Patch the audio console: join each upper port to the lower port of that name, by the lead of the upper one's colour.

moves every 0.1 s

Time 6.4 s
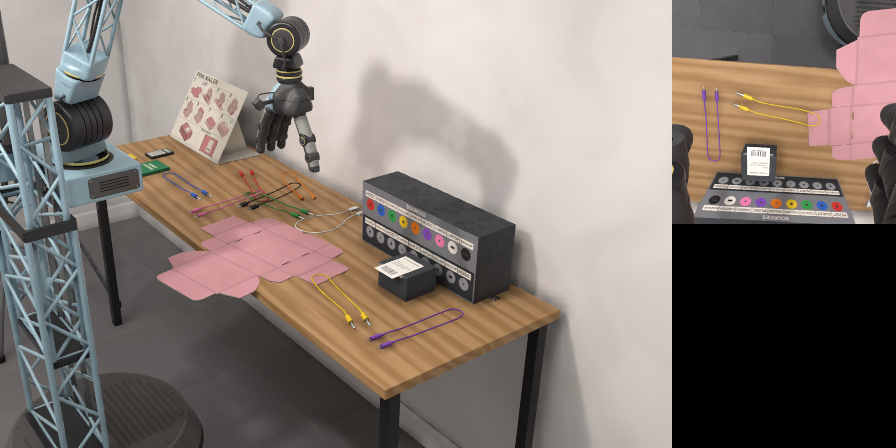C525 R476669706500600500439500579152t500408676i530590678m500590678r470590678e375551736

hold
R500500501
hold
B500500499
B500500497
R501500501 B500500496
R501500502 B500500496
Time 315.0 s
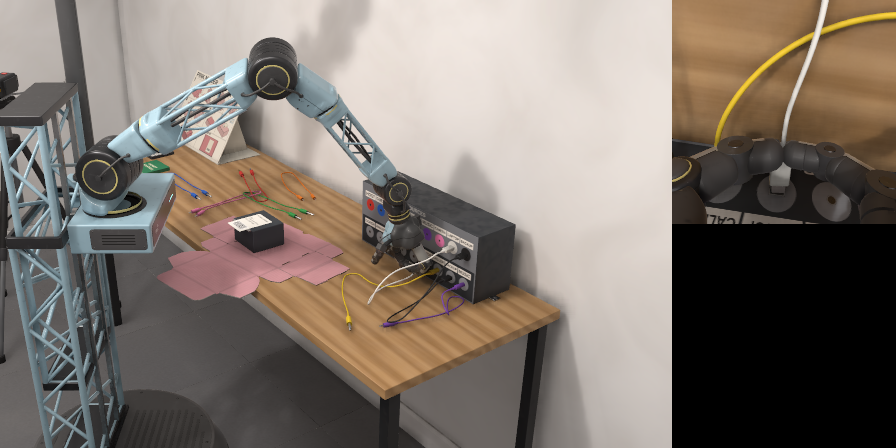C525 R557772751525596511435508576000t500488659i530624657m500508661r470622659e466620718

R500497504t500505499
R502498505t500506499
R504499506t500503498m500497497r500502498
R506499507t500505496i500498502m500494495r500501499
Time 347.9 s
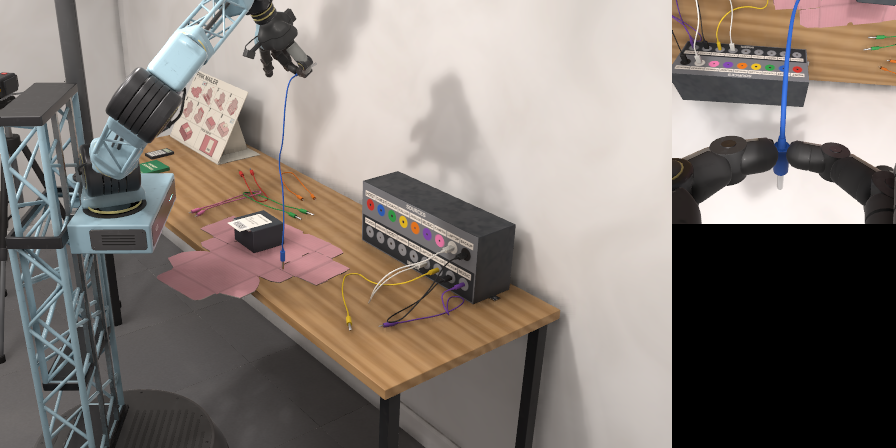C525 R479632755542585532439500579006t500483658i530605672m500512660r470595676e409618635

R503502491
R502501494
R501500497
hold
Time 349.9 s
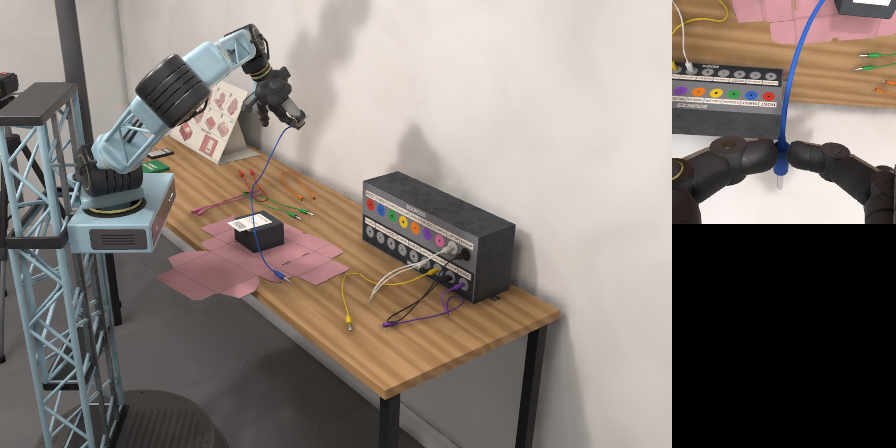C525 R474677782541586531439500579006t500483658i530606672m500512660r470595676e421614646

R522542525499500502500e532498529
R528542522498500503500e535504528
R533542517498500503500e535509526
R534542514498500503500e534513522
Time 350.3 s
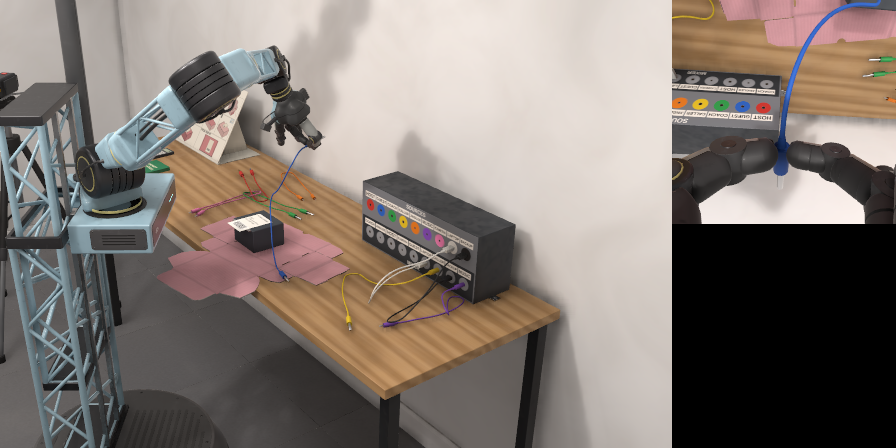C525 R485694791537589528439500579006t500483658i530606672m500512660r470595676e435615658

R534541506e529517515
R534541499499500501500e524522508
R534541489499500501500e517524498
R532540482e513526492
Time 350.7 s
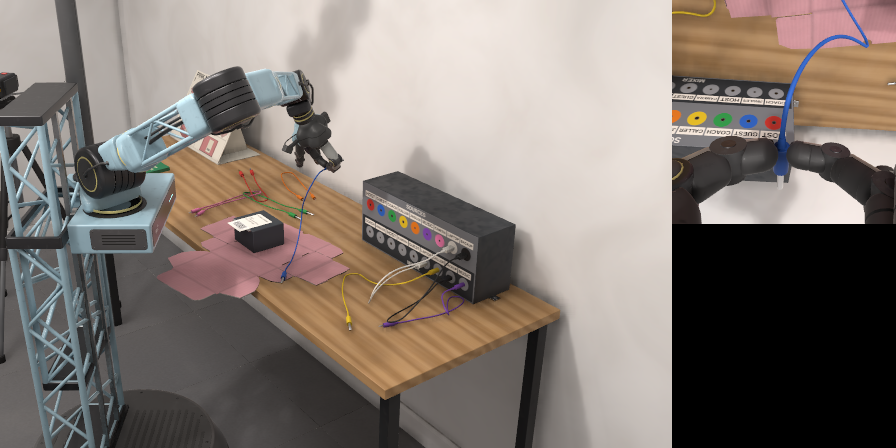C525 R499711789534590527439500579006t500483658i530606672m500512660r470595676e446623662

R532540475e508527486
R532540472e506530484
R532540471e504529483
R531540471500500500500e504528486
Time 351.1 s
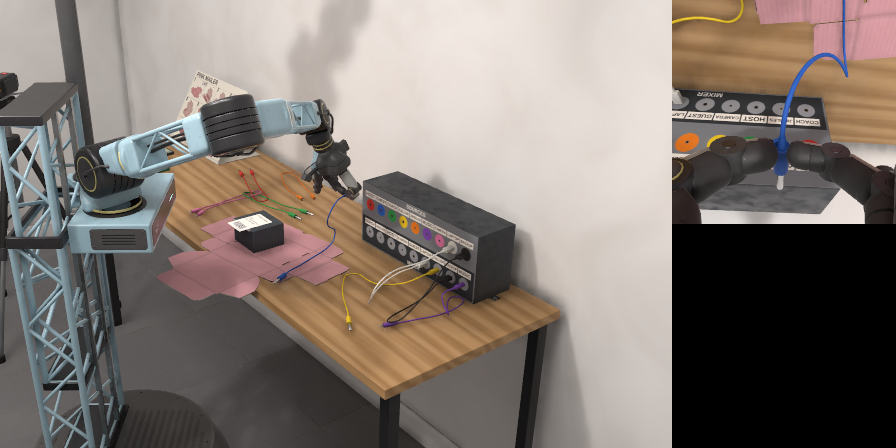C525 R510726780534590527439500579006t500483658i530606672m500512660r470595676e449635656

R531539470499500501500e504528487
R531539469498500502500e505528490
R530538468497500504500e506527492
R529538468497501505500e507525495
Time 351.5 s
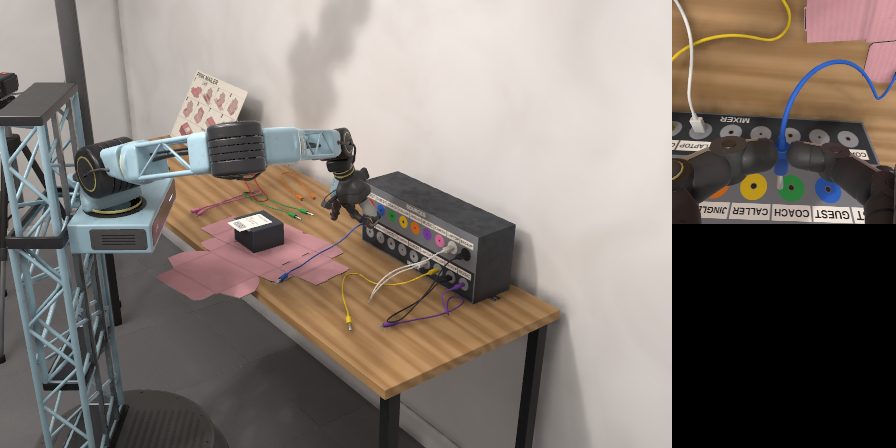C525 R522742768531592525439499579006t500483658i530606672m500512660r470595676e451646652

R529537470496501505500e508524498
R527536472496500505500e510524502
R524534478497500505500e510523503
R521531484497500504500e511519506
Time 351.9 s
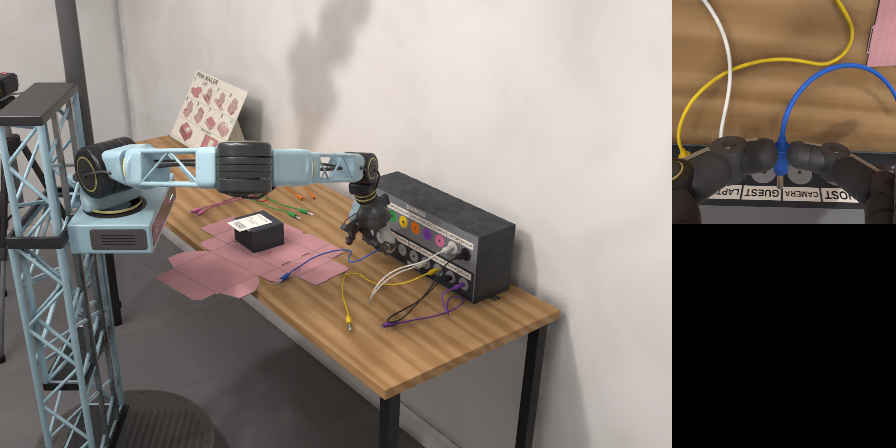C525 R535759755523595520439498579006t500483658i530606672m500512660r470595676e455657651

R516526491e510518506
R512520497
R507514500499501500500
R504508501
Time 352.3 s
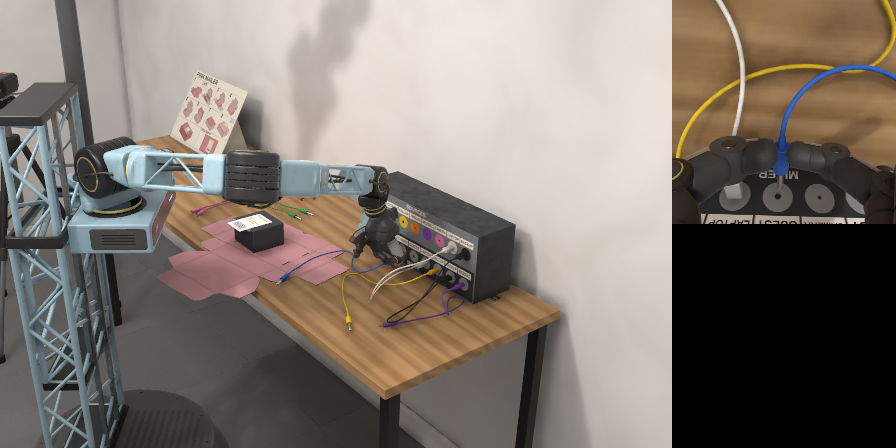C525 R539767754521596518439498579006t500483658i530606672m500512660r470595676e458663654

R501503501500500500500
R500501500
hold
hold
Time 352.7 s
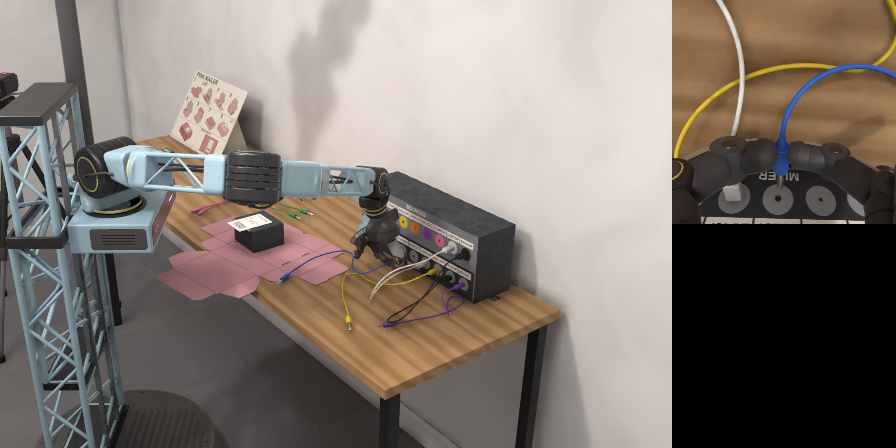C525 R539768754521596519439498579006t500483658i530606672m500512660r470595676e459663654

hold
R503499503t500513492m500480487
R507499506499500501500t500518488i500503498m500472480r500501500
R511499508498500502500t500519487m500471479
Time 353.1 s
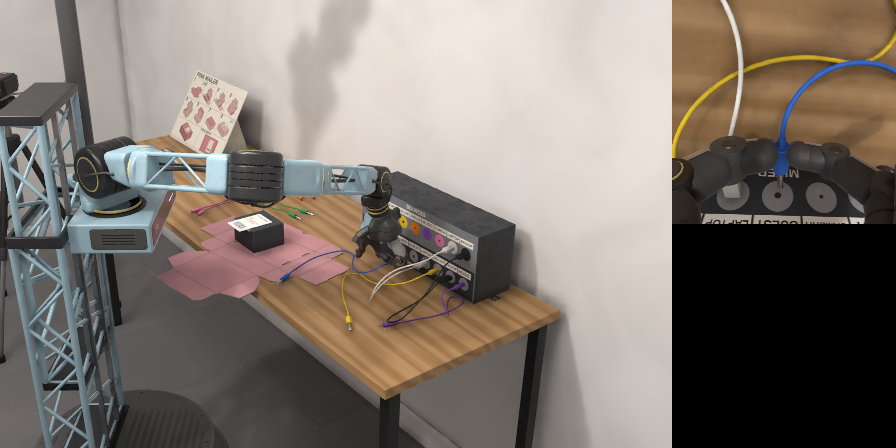C525 R541767756520596518439498579006t500483658i530606672m500512660r470596676e460663656

R513500509498500502500t500520487m500470478r500500501
R512501508499500502500r500499501
R509502507499500501500i500502499e508507510
R507503505
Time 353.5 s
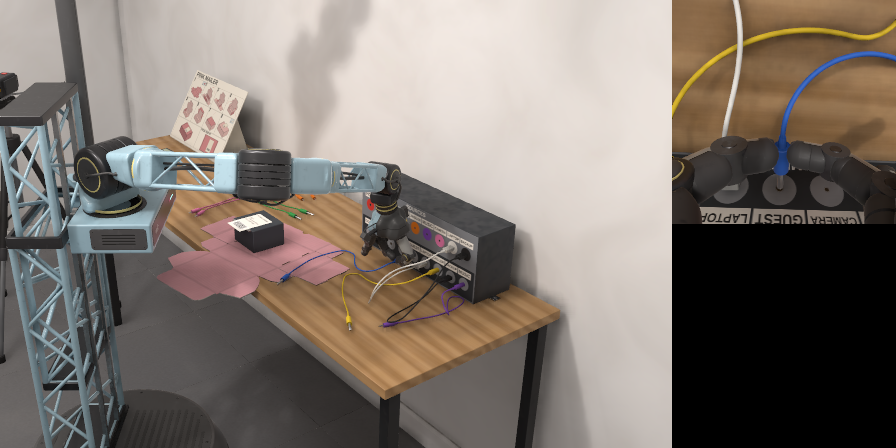C525 R545768758518597516439498579006t500483658i530606671m500512661r470596676e464665662

R505503505
R505502504
R504501503
R504500502
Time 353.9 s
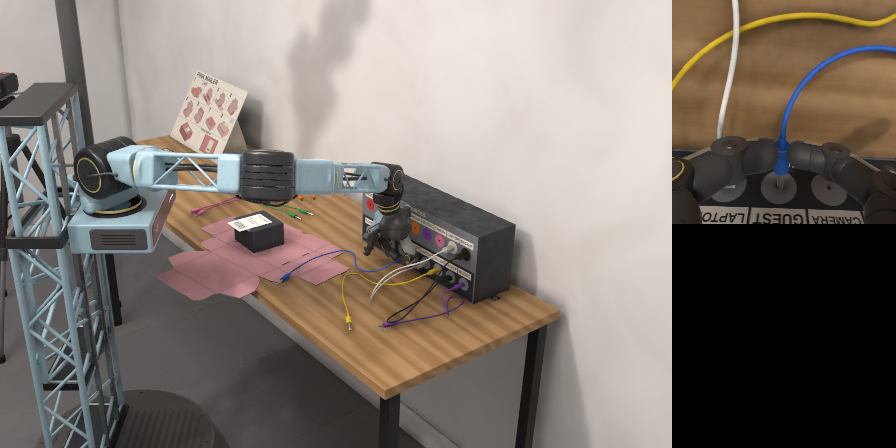C525 R547769760518597516439498579006t500483658i530608670m500512661r470596676e466666664

R504499502
R504499504
R505499505
R506500505
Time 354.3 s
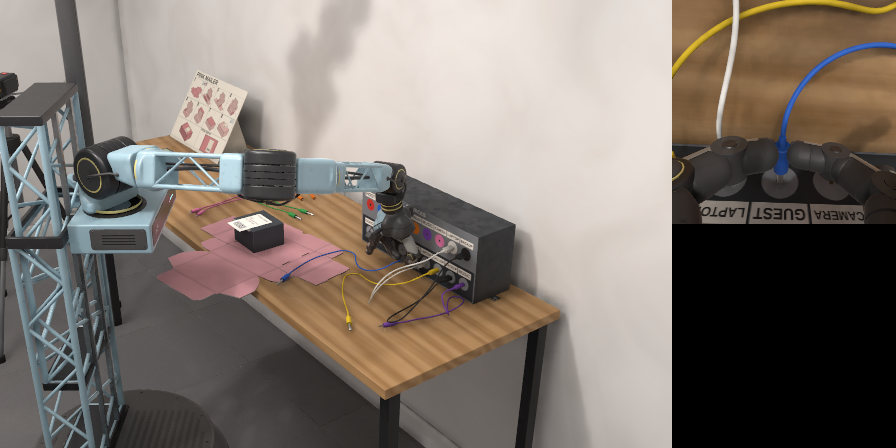C525 R549769761518597516439498579006t500483658i530608670m500512661r470596676e467666665

R506500505
R506499505
R505499504
hold
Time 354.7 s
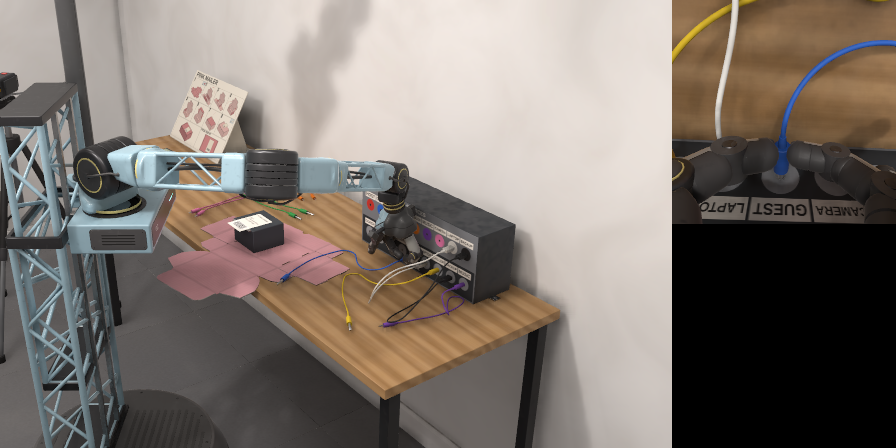C525 R551769762518597516439498579006t500483658i530608670m500512661r470596676e468667667

hold
hold
R502500501t500515490m500475484
R501500501t500505497m500491495
Rt500499500m500500501
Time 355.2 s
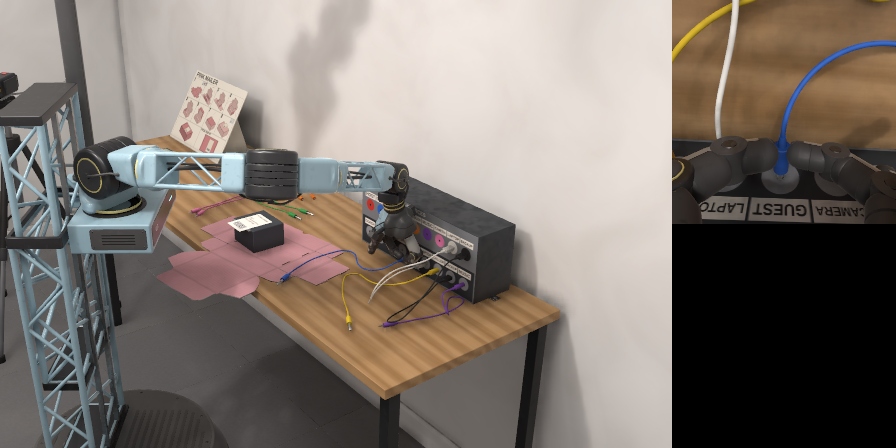C525 R551769762518597516439498579006t500483658i530608670m500512661r470596676e468667667

R501500500m500501500
Rt500499500
R500500500t500498500m500502500
Rt500496500m500504500
R500500500499501499500t500494500i500505496m500508500r500507497
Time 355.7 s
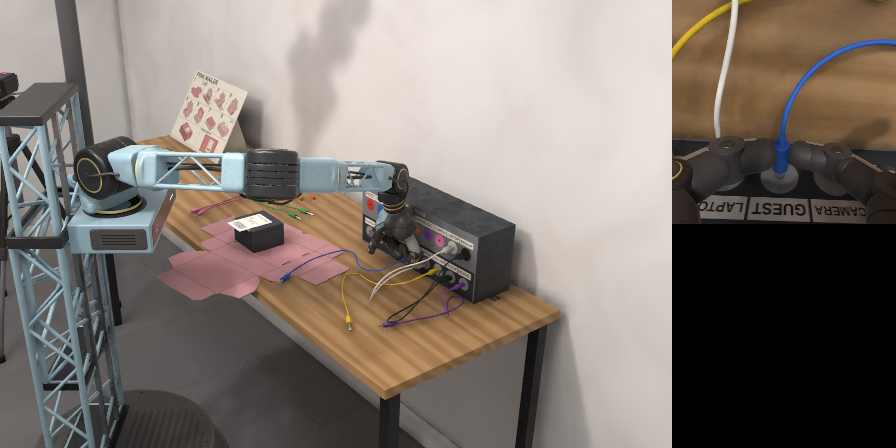C525 R551769763518597516439498579009t500482658i530608670m500514661r470595676e468667667

R499501499498500498500i500509494m500507499r500521488
R496503498495497495500t500497500i500513490m500504499r500521487e500493502
R494505497492495492500i500512491r500518487e500488504
R494505497491495491500i500508493r500507494e501486507
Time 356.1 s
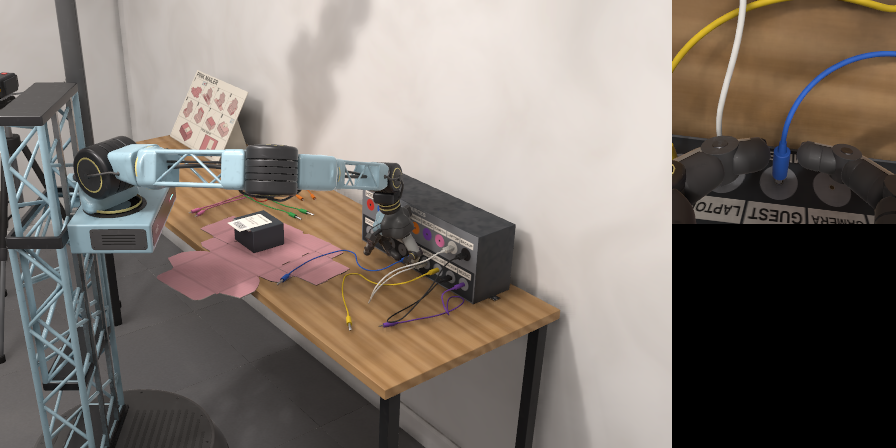C525 R550770762524596511436508576020t500477658i530620661m500520660r470615666e467664668

R495504498492496493500i500504496r500506495
R497502499496498496500t500501500i500503497
Ri500503497
Ri500503497r500505496
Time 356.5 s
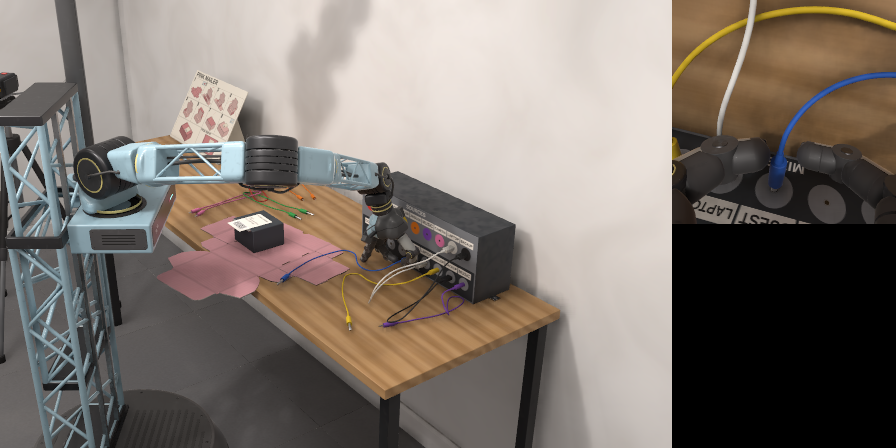C525 R548771761531595505434517573020t500477658i530620661m500520660r470617664e467660669

Ri500503497r500505496
Rt500502500i500506495m500498500r500507493
Rt500505500m500495500
Rm500495500
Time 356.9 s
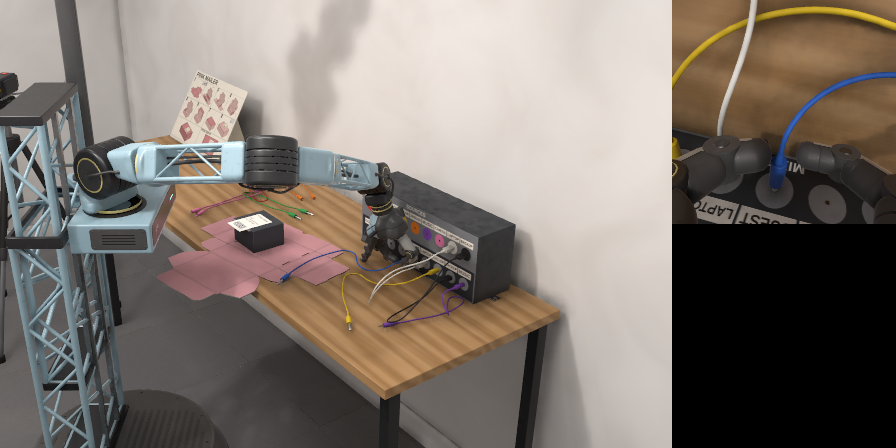C525 R548771761530595505434517573017t500479658i530622660m500519660r470620661e467660669

Rt500504500i500503497m500495500
Rt500504500m500495500
Rm500495500
Rt500504500m500495500
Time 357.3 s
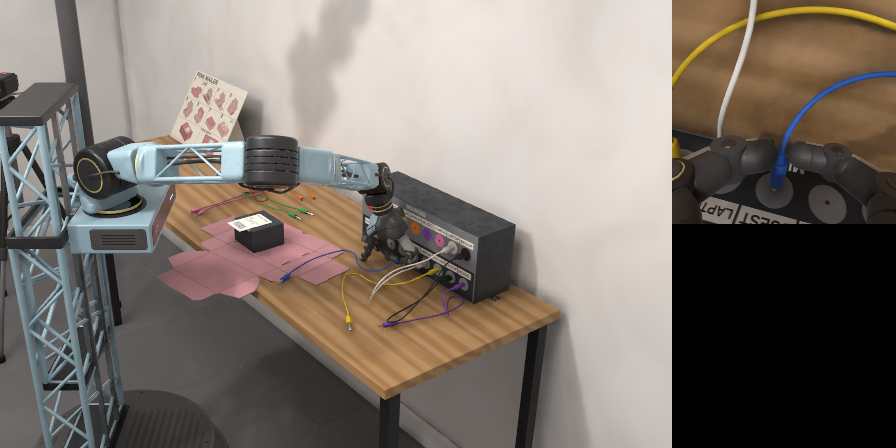C525 R548771761530595505434517573006t500483658i530622660m500513660r470619662e467660669

Rt500504500m500494500
Rt500502498m500496497
Rt500508495i500500499m500486492r500502498
Rt500513491i500496503m500479486r500498502
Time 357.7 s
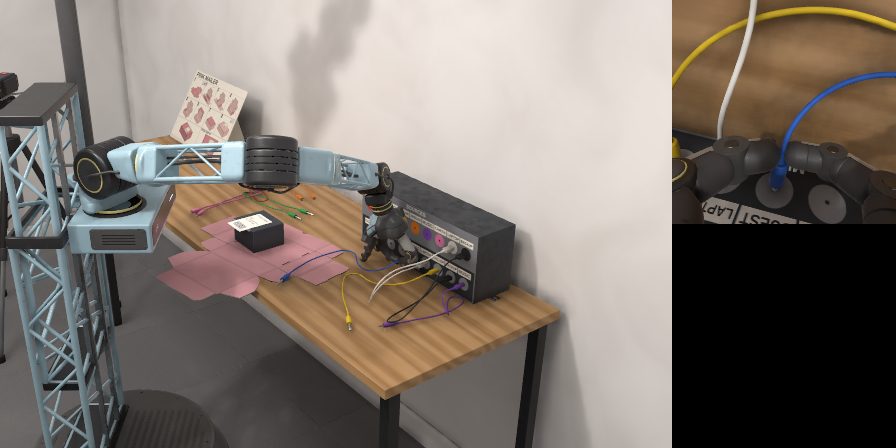C525 R548771761530595505434517573001t500485658i530621661m500510660r470619662e467660669

Rt500515491i500493505m500477485r500495504
Ri500494505r500494505
Rt500513493i500496503m500480487r500493505
Rt500509495i500497502m500485491r500493505
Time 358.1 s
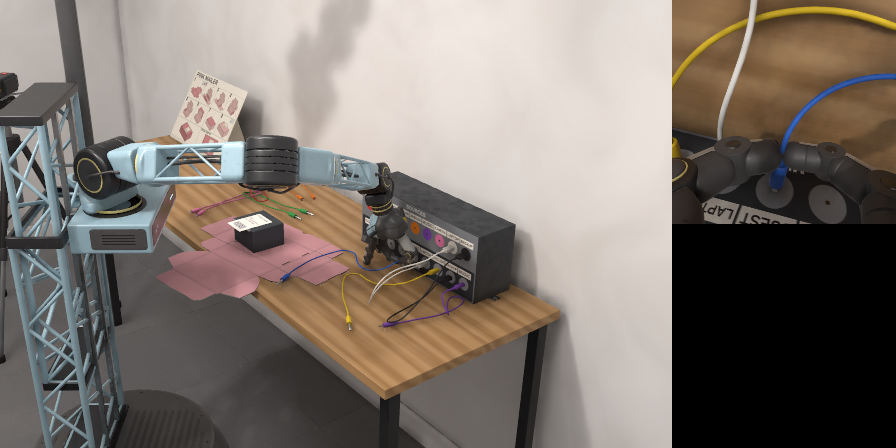C525 R548771761530595505434517573000t500486657i530611668m500509660r470612668e467660669

Rt500510494m500483490
Rt500512492m500480487
Rt500514491i500498501m500477484
Rt500516490m500475482
R501500501t500518489i500497502m500472480
R502500503t500519488i500496502m500471479
R504500504
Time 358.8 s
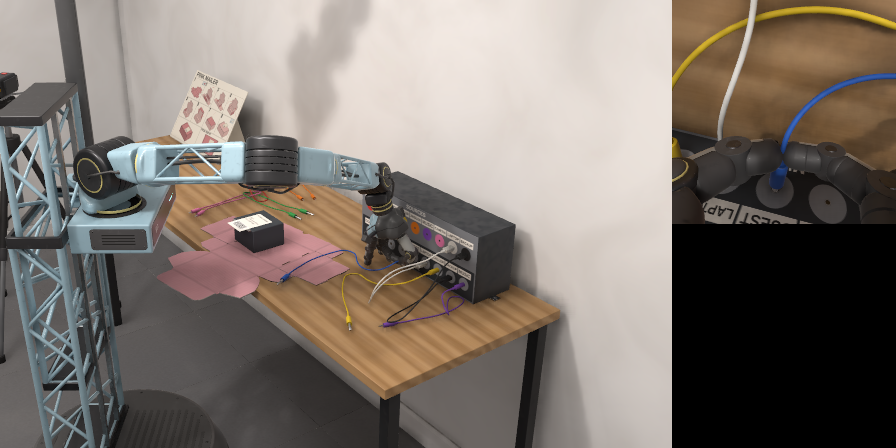C525 R548771761530595505434517574000t500487657i530608670m500509660r470607671e468660669

R505501506
R507501507i500495503
R508500508i500494503
R509500509
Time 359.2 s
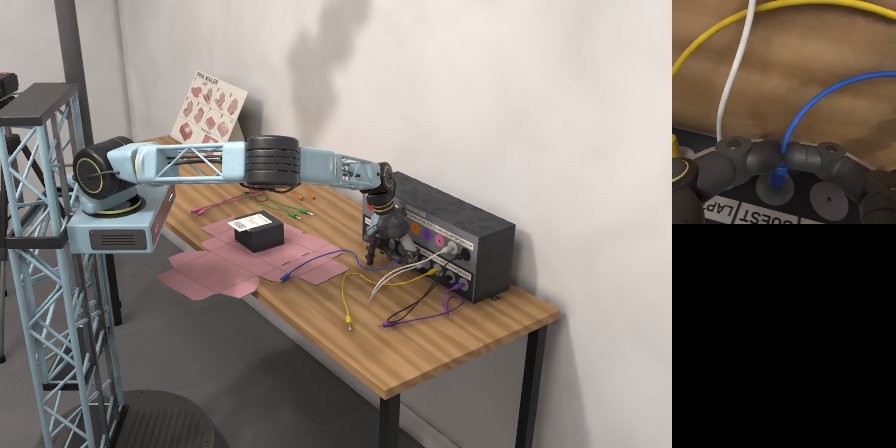C525 R550771762530595506434516574000t500487657i530605672m500509660r470607671e468661671

R508500508
R507501507i500494503
R507501507
R506501507i500493503
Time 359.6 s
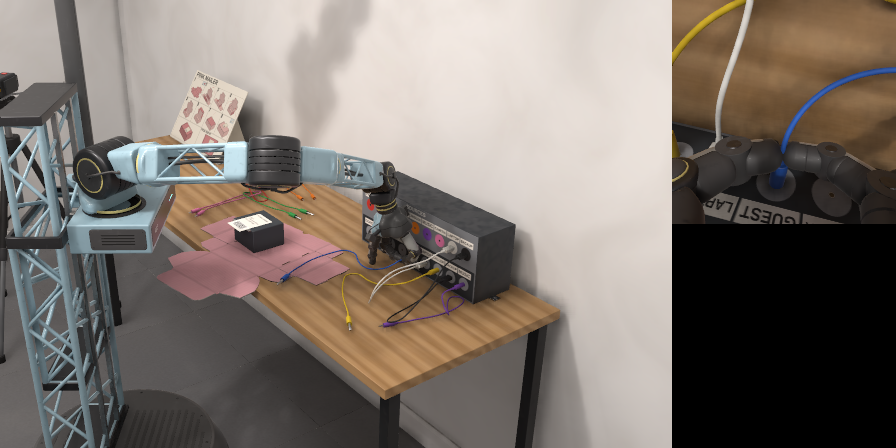C525 R551771763529595506434516574000t500487657i530603672m500509659r470607671e469661672

hold
hold
R504501505i500492504
R502500504t500518488i500494503m500471479e502501503
R500500503t500512492i500501500m500480486r500505497e501500502
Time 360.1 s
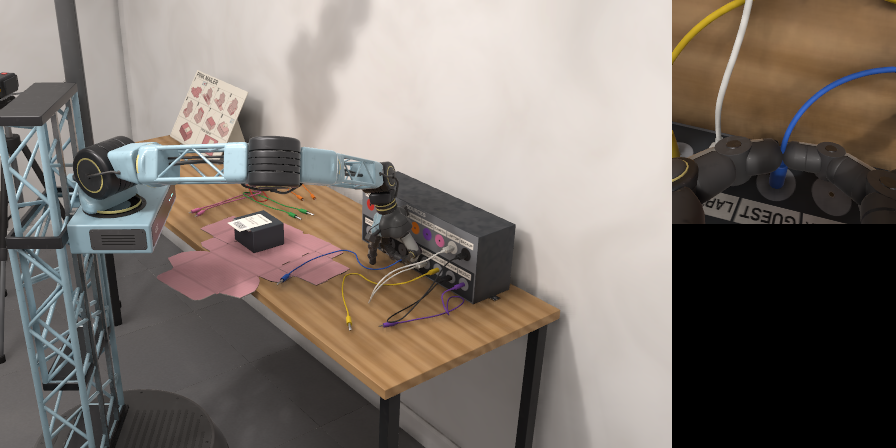C525 R551771763530595506435516574000t500487657i530602673m500509660r470607671e469662671

R499500502t500500498i500509494m500497496r500510493e501499502
R498500502498499499500t500492500i500513492m500510500r500516488e500498501
R499500502t500491500i500512492m500513500e501498503
Rt500491501i500513491m500514501r500507494
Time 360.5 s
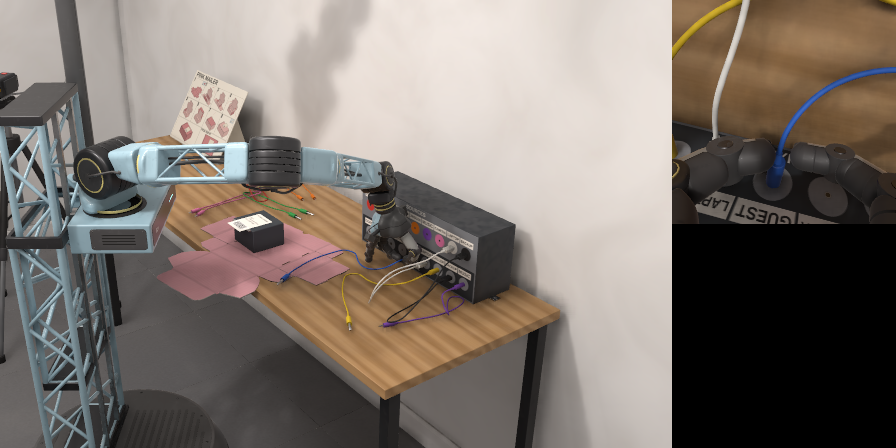C525 R551771763530595505434517573015t500480657i530614665m500518659r470621660e469662672

Rt500493501i500511492m500506501r500504496
R499499499t500498501i500509493
R499498498r500504496
R498497499t500502500m500499500
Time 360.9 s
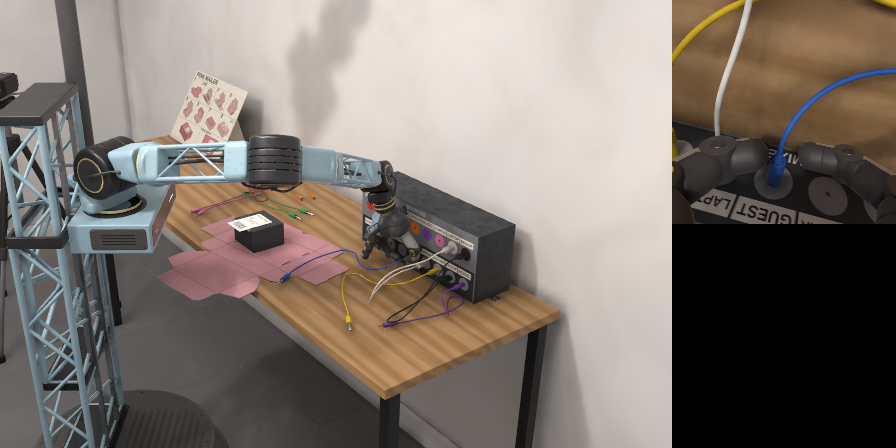C525 R550771763530595505434517573022t500476658i530624658m500521660r470621661e469661672

R498497499i500501499
R498498499
hold
hold
hold
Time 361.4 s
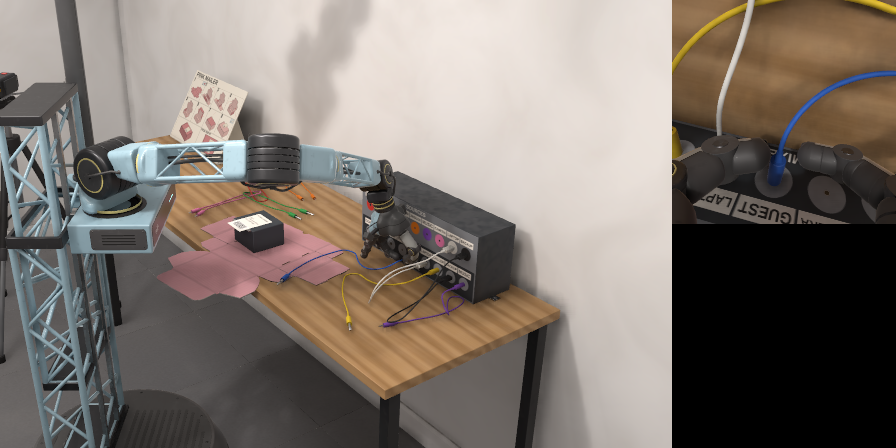C525 R550770763530595505434517573020t500477658i530625657m500521660r470621661e468660671

R499497499
R497493498
R494486498
R489481497e492487492
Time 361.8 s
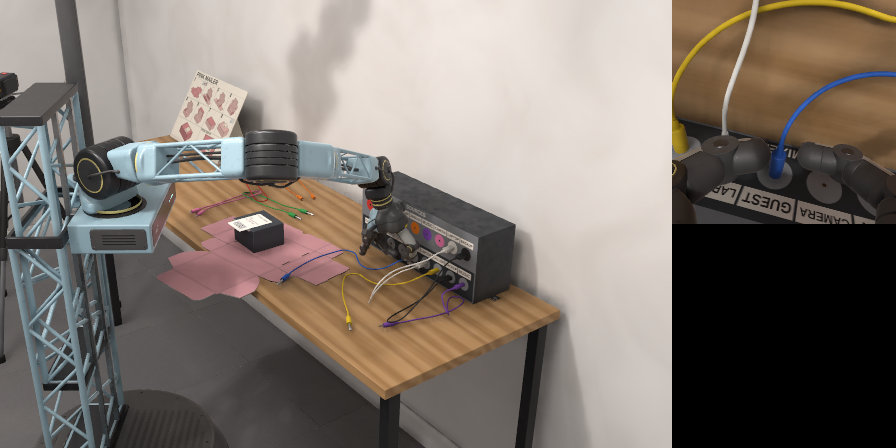C525 R548766762530595505434517573020t500477658i530625657m500521660r470621661e467658670

R483475497e489483489
R477470498e486477488
R473467500e485473490
R469467502500501500500t500499500m500501500e484473491
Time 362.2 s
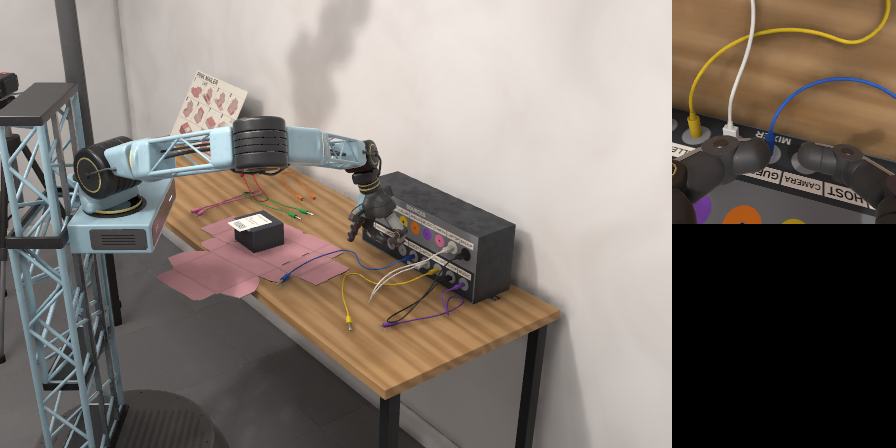C525 R538754761531595505434518573020t500477658i530625657m500521660r470621661e462649666

R467471507500504501500e488475497
R466476515501507502500
R466484526502510503500t500499500
R466490534502514503500e507486522
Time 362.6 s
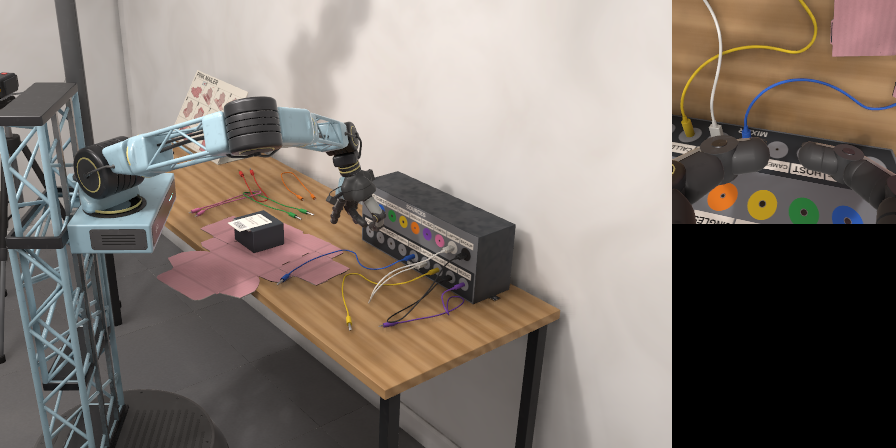C525 R526746767530595504441515579022t500476658i530625657m500522660r470621661e458639667

R467494539502517503500e512490529
R466496542503518503500e514492533
R466497543503518503500e514493535
R465497543503518503500e514494536
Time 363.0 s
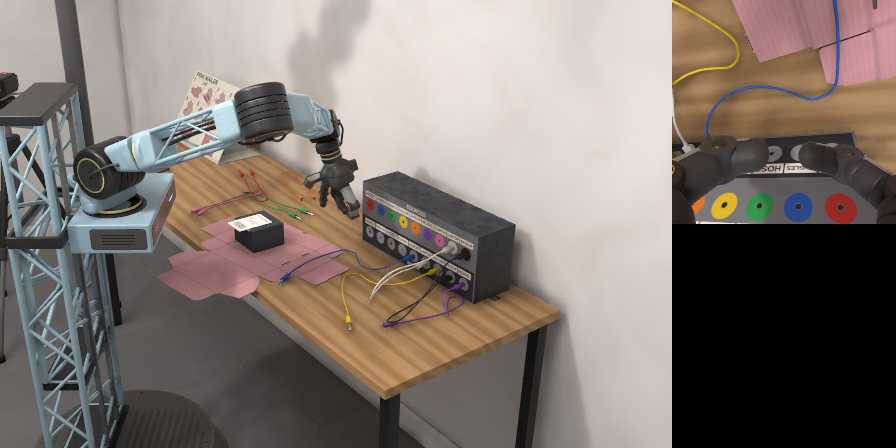C525 R512744783527596500462510592022t500476658i530625657m500522660r470621661e464635680

R466497543504519503500e513495536
R466496543504519502500e512495537
R466497543504518502500e511496538
R466497543504518502500e510497539
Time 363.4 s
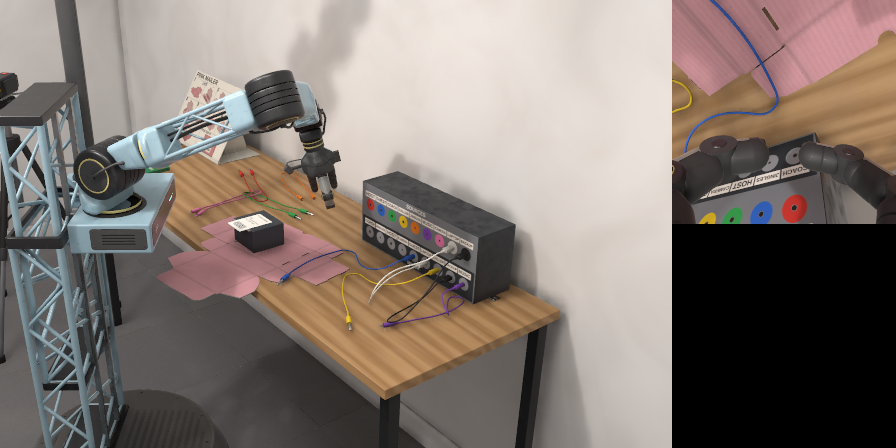C525 R498742801524597498488505599022t500476658i530625657m500522660r470621661e468633695

R466497543504518501500e509497540
R465496543504518501500e508498541
R465497543504518501500e506497542
R466497542504519501500e504497543
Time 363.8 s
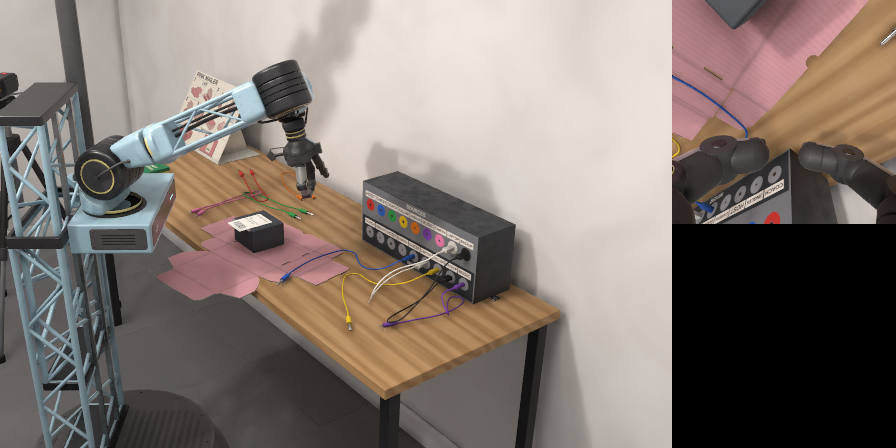C525 R481741820522598497517499598022t500476658i530625657m500522660r470621661e471631713

R467499542504519500500e503498545
R467500542503518500500e503500546
R468503541502518500500e501501551
R468505541502519500500e499502552
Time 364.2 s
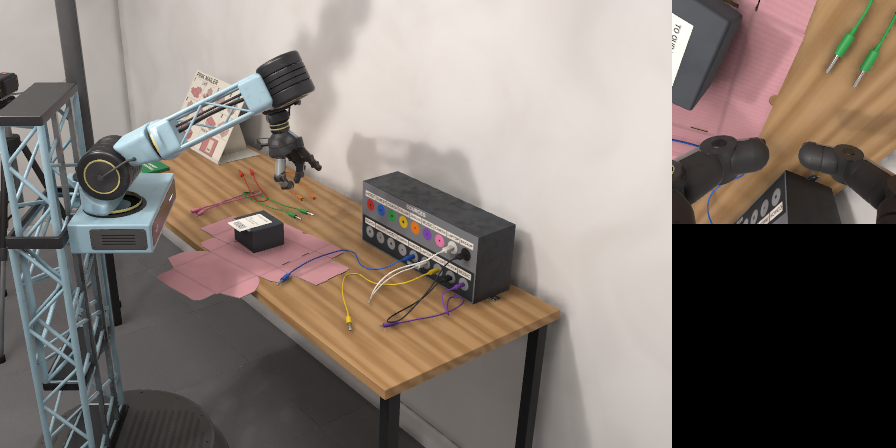C525 R468742837521598495543495590022t500476658i530625657m500522660r470621661e472631733

R468506541501519500500e498506552
R469506541501518501500e497508551
R469507541501518501500e495509551
R469507540501519500500e492509550
